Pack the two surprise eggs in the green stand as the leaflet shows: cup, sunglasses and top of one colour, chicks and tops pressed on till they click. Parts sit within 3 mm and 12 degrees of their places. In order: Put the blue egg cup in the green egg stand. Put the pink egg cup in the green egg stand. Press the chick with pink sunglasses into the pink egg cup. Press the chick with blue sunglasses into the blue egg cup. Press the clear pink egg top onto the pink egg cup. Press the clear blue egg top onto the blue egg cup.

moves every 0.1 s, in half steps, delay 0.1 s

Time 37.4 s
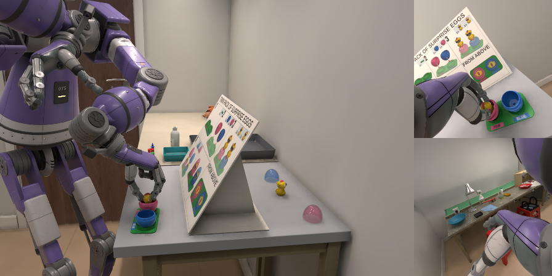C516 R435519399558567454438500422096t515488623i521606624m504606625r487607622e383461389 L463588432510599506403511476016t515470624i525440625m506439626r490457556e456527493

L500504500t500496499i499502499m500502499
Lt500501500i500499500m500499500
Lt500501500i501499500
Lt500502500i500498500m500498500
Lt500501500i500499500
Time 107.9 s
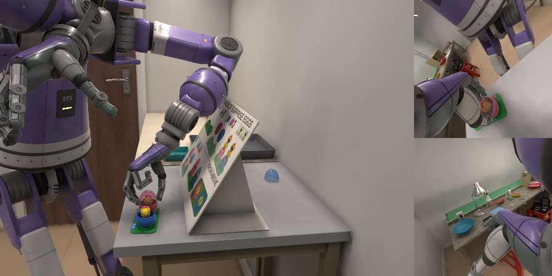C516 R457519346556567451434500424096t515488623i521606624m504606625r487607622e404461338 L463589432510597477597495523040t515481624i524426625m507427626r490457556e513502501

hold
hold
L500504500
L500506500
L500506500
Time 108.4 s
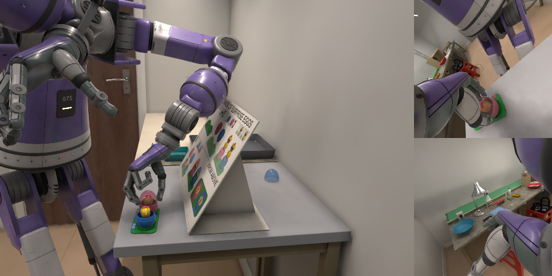C516 R457519346556567451434500424096t515488623i521606624m504606625r487607622e404461338 L463589432510597477597495523040t515481625i523426625m507427626r490457556e513503501

Lt502487498i499507499
L500500500t502486498i499508499m500505499
L500496500t502485497
L500492500
L500490500t501488498i500507499m500504499
Lt501491499i500507499
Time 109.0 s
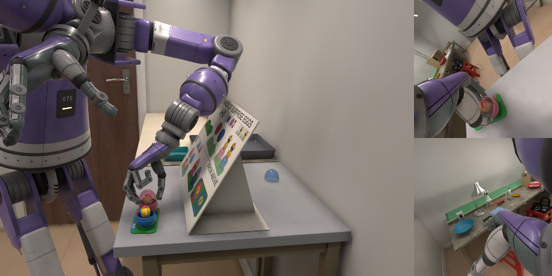C516 R457519346556567451434500424096t515488623i521606624m504606625r487607622e404461338 L463588432510597477597495523039t516480624i523426626m507427626r490457556e513502501

hold
hold
L501502498500492500500t501490498i499506499m500503499e501498498
L499504496500486500500
L499504498500490500500
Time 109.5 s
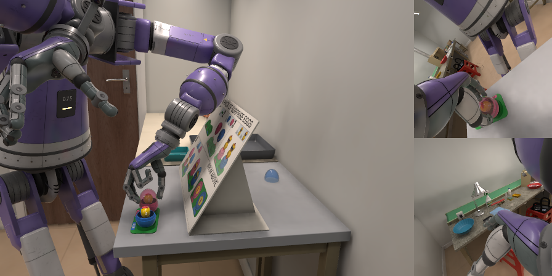C516 R457519346556567451434500425096t515488623i521606624m504606625r487607622e404461338 L464588432511597477596495527040t516481625i524426626m507427626r490457556e513502501

L500504500t501493499i499505499
Lt500498500i500502500m500501500
Lt500501500i500499500m500499500
Lt500501500
Lt500502500i500498500m500498500
Lt500502500i500497500m500497500
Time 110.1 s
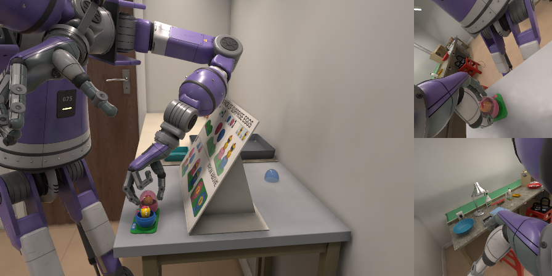C516 R457519346556567451434500425096t515488623i521606624m504606625r487607622e404461338 L463589432512597478595495530043t516483625i524425626m507426626r490457556e513502502

Lt500505500i500495500m500494500r500501502
Lt500504500r500501505
Lt500502500r500501505
Lr500501506
Lr500501505
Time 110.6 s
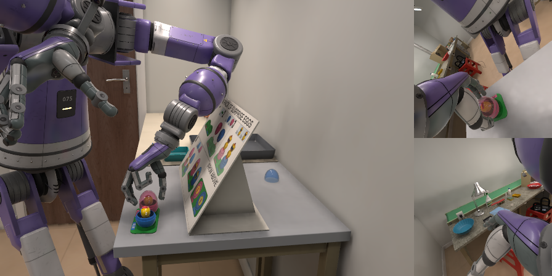C516 R457519346556567451434500425096t515488623i521606624m504606625r487607622e404461338 L463589432512597478595495530053t515487625i524420626m507420626r490458560e513502502

Lr500501504
Lr500501503
hold
Lr500500501
L500498500500498500500
L502490501498492507500
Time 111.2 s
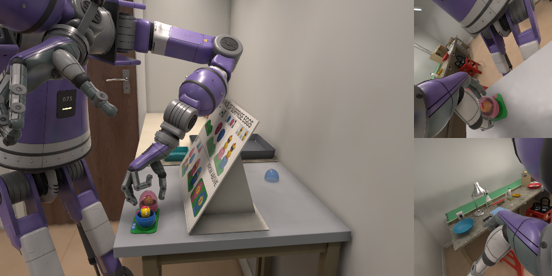C516 R457519346556567451434500424096t515488623i521606624m504606625r487607622e404461338 L463589432512597478595495530053t515487625i524419626m507419626r490460566e513502502

L507476502497484513500
L522448506497482513500
L543422511499484511500t500503500i500498500m500498500
L557406511500488506500t500504500i500496500m500496500
L560406512501492504500
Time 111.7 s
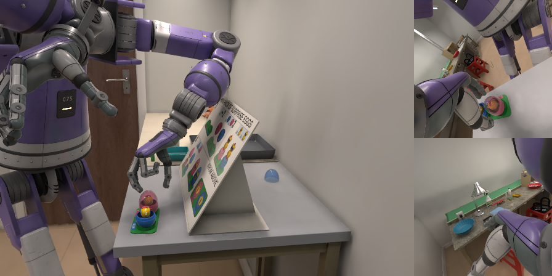C516 R457519346556567451434500424096t515488623i521606624m504606625r487607622e404461338 L468578433506597477591504541053t515487625i524419626m507419626r490460566e512497512

L563406511500494500500e481454551
L565408511501496498500
L568406512501496498500
L566406513502496499500
L566404513502496499500
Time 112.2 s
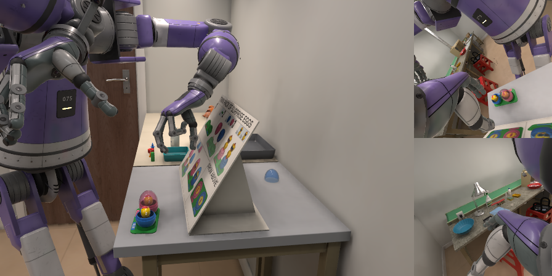C516 R457519346556567451434500424096t515488623i521606624m504606625r487607622e404461338 L485554436507597477589504546060t515490625i524416626m507416626r490460566e507487526

L566408513504496499500e491470513
L569410516503496497500e492468508
L570412522503494497500
L574422535506492498500
L576436549510492497500
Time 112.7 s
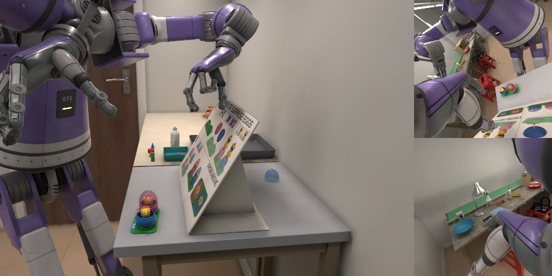C516 R457519346556567451434500424096t515488623i521606624m504606625r487607622e404461338 L501531440509597479587502549060t515490625i524416626m507416626r490460566e503479530

L579450561512490497500
L580464571513488496500
L578476580513486496500e490492515
L575480581515486496500
L577482582516484498500
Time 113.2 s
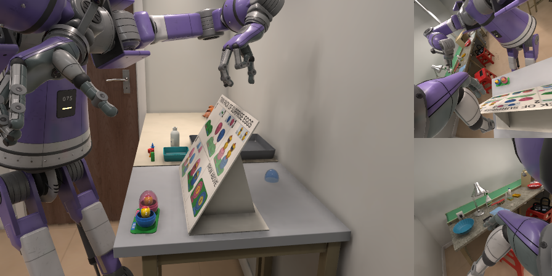C516 R457519346556567451434500424096t515488623i521606624m504606625r487607622e404461338 L523517458513599489582496558060t515490625i524416626m507416626r490460566e501478534

L579486582516484498500
L580504579513482496500
L578528570511480495500
L565562548506480492500
L550592523501480489500e496516509
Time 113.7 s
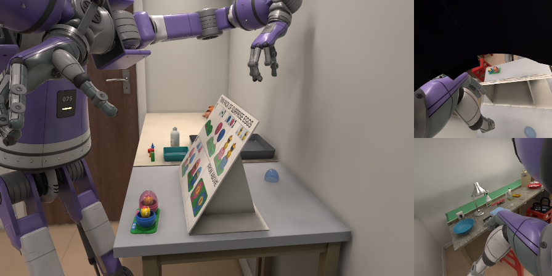C516 R457519346556567451434500424096t515488623i521606624m504606625r487607622e404461338 L543516478516599501572487569060t515490625i524416626m507416626r490460566e500478535

L536608502499482488500
L527614492496482487500
L520618488494484487500
L518618491494486487500
L516618498493488490500
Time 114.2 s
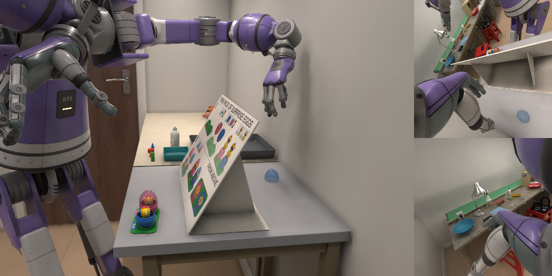C516 R457519346556567451434500424096t515488623i521606624m504606625r487607622e404461338 L553539480523597503559483579060t515491625i524416626m507416626r490460566e499484537

L512618507493490491500e501524498
L504614522493492496500e501524498
L498604532493496498500e499524498
L494592539494500500500
L492578540494502502500
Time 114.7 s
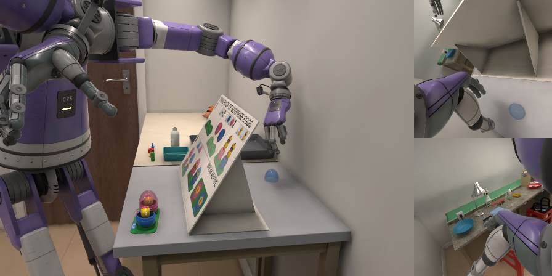C516 R457519346556567451434500424096t515488623i521606624m504606625r487607622e404461338 L556569482529596500551485585060t515491625i524416626m507416626r490460566e500491536

L493562533495502504500
L495548526495502504500
L497526513
hold
L498500501
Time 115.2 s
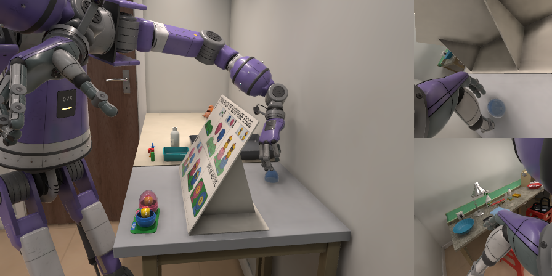C516 R457519346556567451434500424096t515488623i521606624m504606625r487607622e404461338 L554586491526596494552491585060t515491625i524416626m507416626r490460566e501497534

hold
L500504500
L500524500
L498544499
L498548499
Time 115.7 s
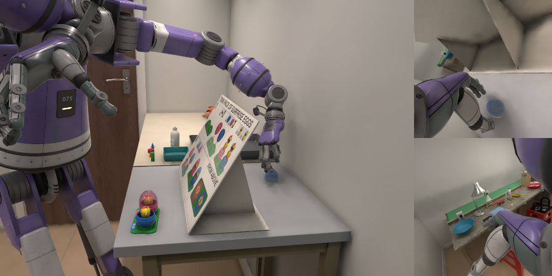C516 R457519346556567451434500424096t515488623i521606624m504606625r487607622e404461338 L554588491527596494552491585060t515491625i524416626m507416626r490460566e501498534

L499540498
L500524500
hold
hold
Lt500497500i500502500m500503500
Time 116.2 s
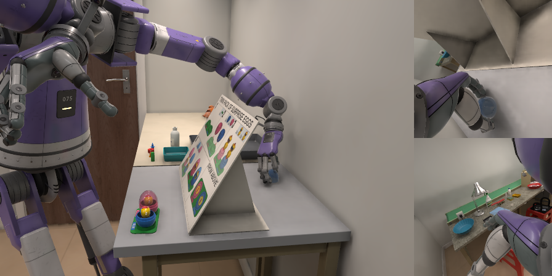C516 R457519346556567451434500424096t515488623i521606624m504606625r487607622e404461338 L554596490526596494552491585060t515491625i524415626m507416626r490460566e502502531

Lt500491500i500508500m500509500
Lt500488500i500511500m500512500
Lt500489500i500512500m500513500
Lt500491500i500506500m500506500
Lt500499499i500501499m500502499
Lt500493498i499503499m499503498r500500498
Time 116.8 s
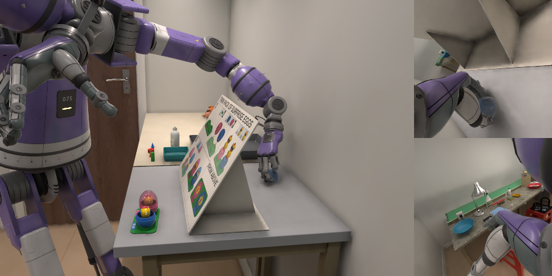C516 R457519346556567451434500425096t515488623i521606624m504606625r487607622e404461338 L554596490527596494552491585041t515482625i524426626m507427626r490460566e502502531

Lt501488497i499506498m499506497r500500497
Lt501485497i499507499m499507498
Li499508499m500508498r500500497
Lr500500497
hold
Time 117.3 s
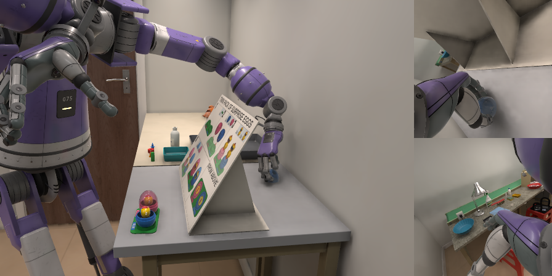C516 R457519346556567451434500424096t515488623i521606624m504606625r487607622e404461338 L554596491527596494552491585039t516481624i524426625m506427625r490460563e502502531

Lt500486498r500500497
L499496498502498499500
L498474484505496503500r500499497
L494446471508494506500
L491422461512494507500
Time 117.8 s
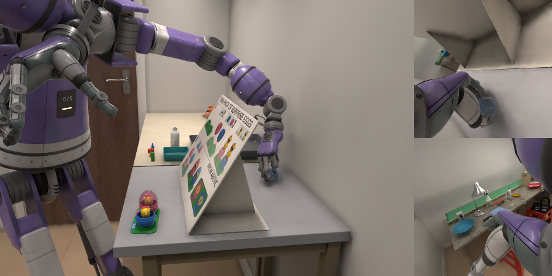C516 R457519346556567451434500424096t515488623i521606624m504606625r487607622e404461338 L553594489526596496551489585039t515481624i523427625m506428625r490460559e502501531

L489408455512494507500r500499498
L491398459510496506500
L493396469507500504500
L496388478504504501500r500499499
L498390484502508499500
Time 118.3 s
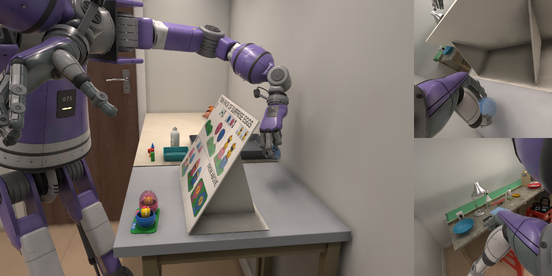C516 R457519346556567451434500425096t515488623i521606624m504606625r487607622e404461338 L551569480522597506548484586039t515481624i523427625m506428625r490458556e501491535

L499388488499510496500e493470510
L501388489497512497500e495470505
L502390491496512495500e497474503
L500392492496512495500
L497386490495514495500
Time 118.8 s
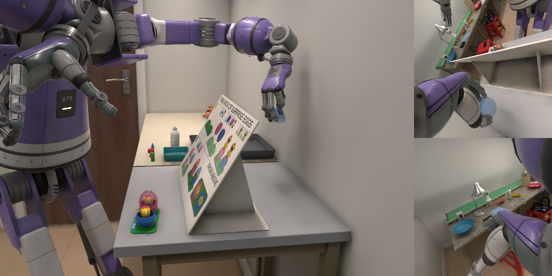C516 R457519346556567451434500425096t515488623i521606624m504606625r487607622e404461338 L551540476526597503555483581039t515481624i523427625m506428625r490457555e499484538

L492390486495516497500
L474400474495520497500
L454416461495522497500
L434442450495526497500
L421464441496528499500e501486498
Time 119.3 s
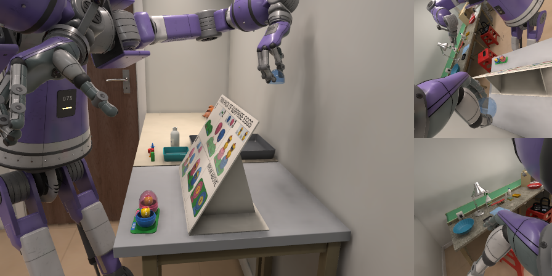C516 R457519346556567451434500425096t515488623i521606624m504606625r487607622e404461338 L546513470529595494567484572039t515481624i523427625m506428625r490457555e499479537

L414482437494528502500e505486495
L409490436495526504500e506488490
L411498436495526504500e509492487
L409502434495526504500
L414520439493522504500
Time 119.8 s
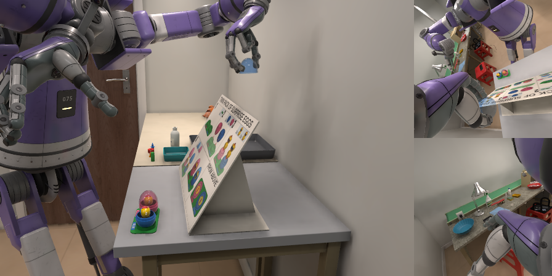C516 R457519346556567451434500425096t515488623i521606624m504606625r487607622e404461338 L525508456527595484582486556039t515481624i523427625m506428625r490457555e500475534

L420538444493518504500
L425562448493512504500
L433578454493508504500e511514487
L441590460493504504500e509516489
L449594467493502504500
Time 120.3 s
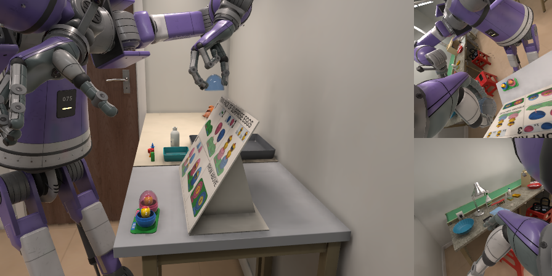C516 R457519346556567451434500425096t515488623i521606624m504606625r487607622e404461338 L502520439521595475590491542039t515481624i523427625m506428625r490457555e504477530

L450598468493500504500
L450600468493500504500
L452598468492500502500e519528470
L449600467493500504500e521532463
L449598467493500504500e522532452
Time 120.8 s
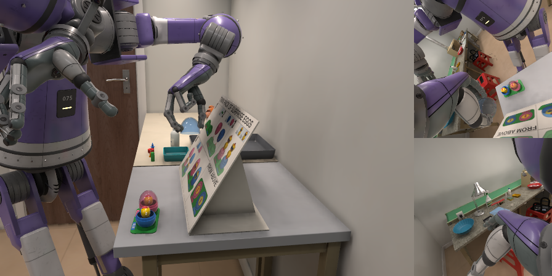C516 R457519346556567451434500425096t515488623i521606624m504606625r487607622e404461338 L490541431518594471591495542039t515481624i523427625m506428625r490457555e508484524

L450594468494500502500e521536448
L446592471496502499500e519540441
L442586473498504499500
L444570476501504496500
L445560480506504492500
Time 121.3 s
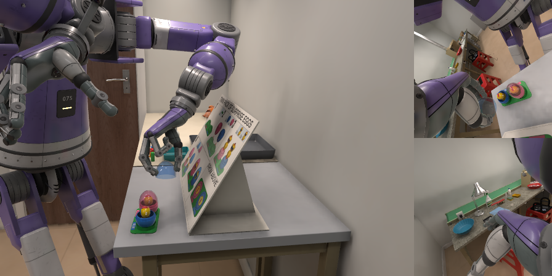C516 R457519346556567451434500425096t515488623i521606624m504606625r487607622e404461338 L475568422517593466591498541039t515481624i523427625m506428625r490457555e513493509

L451546487507506490500
L462534490506506492500
L478518496
hold
hold
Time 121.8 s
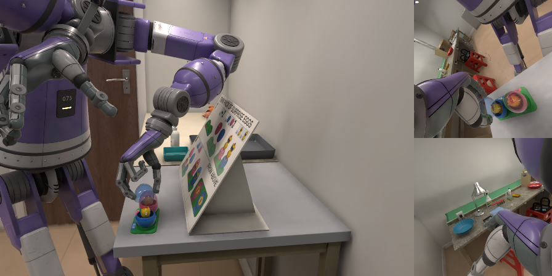C516 R457519346556567451434500425096t515488623i521606624m504606625r487607622e404461338 L464578419521593470593491536039t515481624i523427625m506428625r490457555e514502496

L500500500
L500504500498500499500
L500522500491500496500
L501540502484502494500
L501540502488502495500
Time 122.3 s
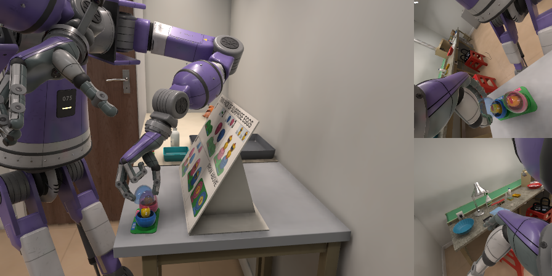C516 R457519346556567451434500424096t515488623i521606624m504606625r487607622e404461338 L463581419522592468593491537039t515481624i523427625m506428625r490457555e513504497

L500530500
L499518498
L499512498
L501506496502500501500
L502502493507500502500
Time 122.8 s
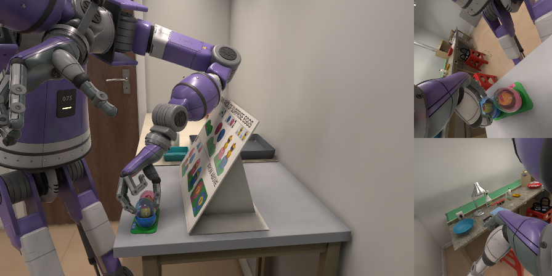C516 R457519346556567451434500425096t515488623i521606624m504606625r487607622e404461338 L464588418524590463593491536039t515481624i523427625m506428625r490457555e512510499

L504500493514498504500
L502502493521498507500
L500504494521498509500
L503504495519498507500e507478459
L501504498
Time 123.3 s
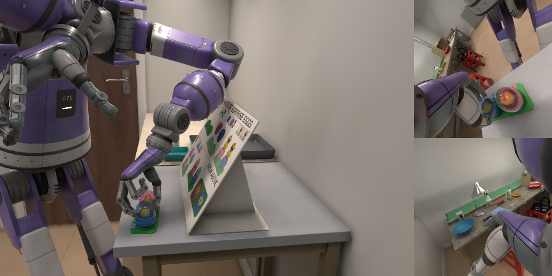C516 R457519346556567451434500425096t515488623i521606624m504606625r487607622e404461338 L464588417520594473593490536039t515481624i523427625m506428625r490457555e513506490

hold
hold
hold
hold
hold
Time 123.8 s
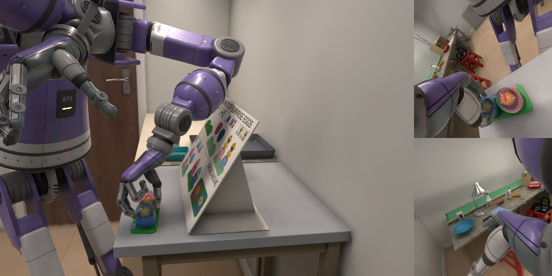C516 R457519346556567451434500424096t515488623i521606624m504606625r487607622e404461338 L464589417518596479593490536039t515481624i523427625m506428625r490457555e514504487

hold
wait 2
L502504501
L502508501
hold
L500504500
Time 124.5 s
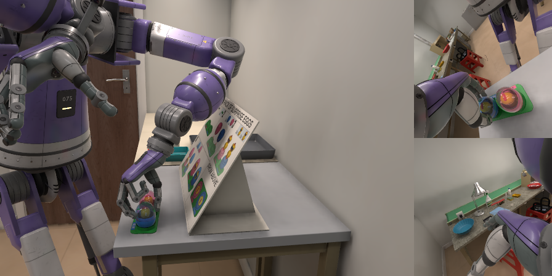C516 R457519346556567451434500425096t515488623i521606624m504606625r487607622e404461338 L464589417518596479593490536039t514481624i523427625m506428625r490457555e514504488

L500500500
L500496500
L502494499
L502492499
L500494500
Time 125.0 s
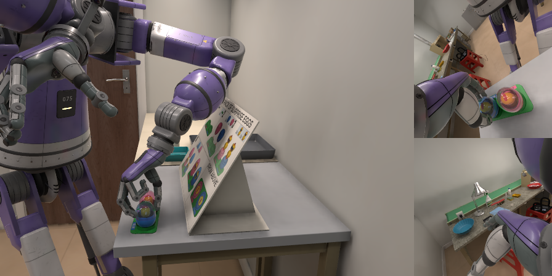C516 R457519346556567451434500424096t515488623i521606624m504606625r487607622e404461338 L464588417518596479593490536039t515481624i523427625m506428625r490457555e514504488

hold
hold
L498502501501492502500
L497504503501486502500
L497506503500488500500
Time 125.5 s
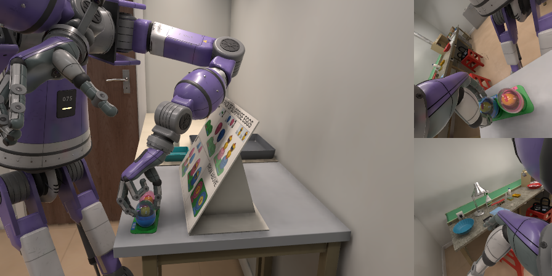C516 R457519346556567451434500424096t515488623i521606624m504606625r487607622e404461338 L464588417518596480591491540039t515481624i523427625m506428625r490457555e514504488

L500504500t501489498i500505499m500505499
Lt500496500i500502500m500502500
Lt500501500i500499500m500499500
Lt500501500i500499500m500499500
Lt500502500i500498500m500498500
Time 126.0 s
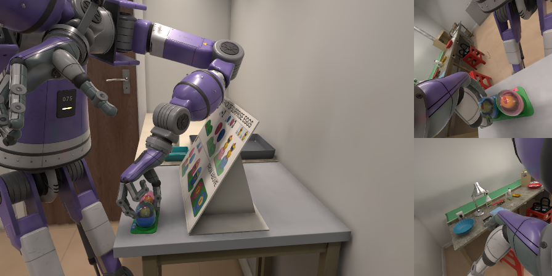C516 R457519346556567451434500425096t515488623i521606624m504606625r487607622e404461338 L464589417519596481590490543042t514483625i524426625m506426626r490457555e513506490

Lt500502500i500497500m500498500
Lt500505500i500495500m500494500r500501502
Lt500504500r500501505
Lt501502500i500497500r500502508
Lr500502506
Lr500501505
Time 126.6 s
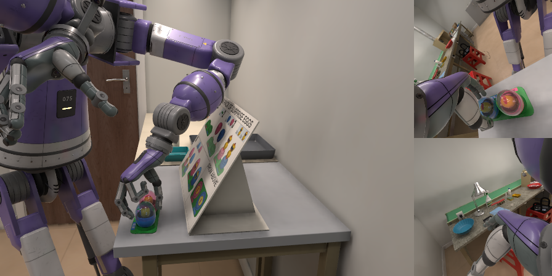C516 R457519346556567451434500425096t515488623i521606624m504606625r487607622e404461338 L464589417519596481590490543052t514487625i524421625m506420626r490459560e513506490

Lr500500503
hold
hold
L500472500r500500501
L500442500e509458504
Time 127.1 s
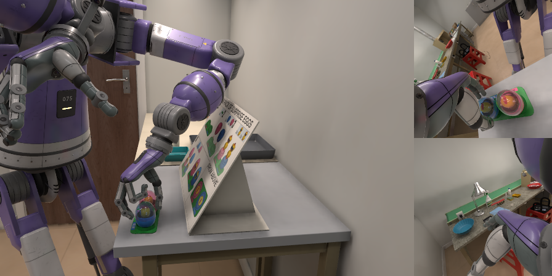C516 R457519346556567451434500424096t515488623i521606624m504606625r487607622e404461338 L464589418519596481590490543052t515487625i524420625m506420626r490459565e513506490

L500418500
L500410500t500502500i500497500m500497500
L500412500t500508500i500492500m500492500
L498424501t500513500i500486500m500487500
L500438500t500517500i500484500m500484500
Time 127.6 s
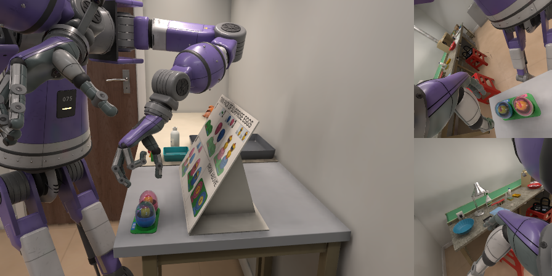C516 R457519346556567451434500424096t515488623i521606624m504606625r487607622e404461338 L464567418520596480590490543062t515491625i524415626m506415626r490460566e515493492

L500452500
L500472500
hold
hold
hold
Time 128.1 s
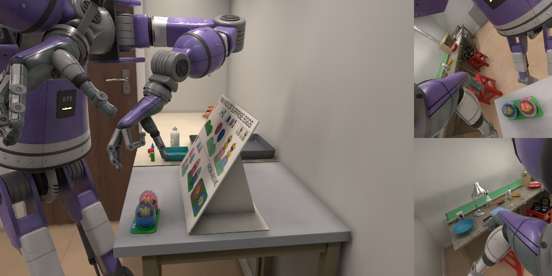C516 R457519346556567451434500425096t515488623i521606624m504606625r487607622e404461338 L464558418519596481590490543090t515506625i524401626m506401626r490460566e516487494

hold
hold
L500500500
hold
hold
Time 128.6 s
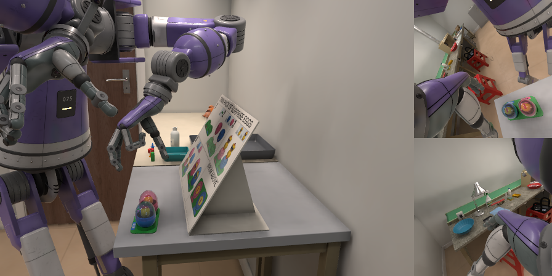C516 R457519346556567451434500424096t515488623i521606624m504606625r487607622e404461338 L464558418519596481590490543090t515506625i524401626m506401626r490460566e516487494

hold
hold
hold
hold
hold
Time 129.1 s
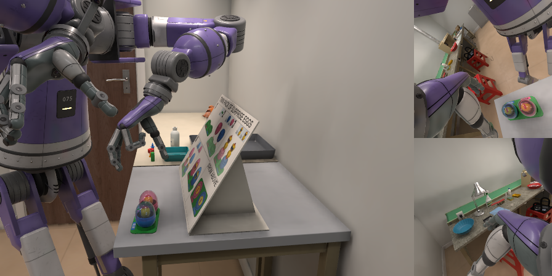C516 R457519346556567451434500425096t515488623i521606624m504606625r487607622e404461338 L464558418519596481590490543090t515506625i524401626m506401626r490460566e516487494

done
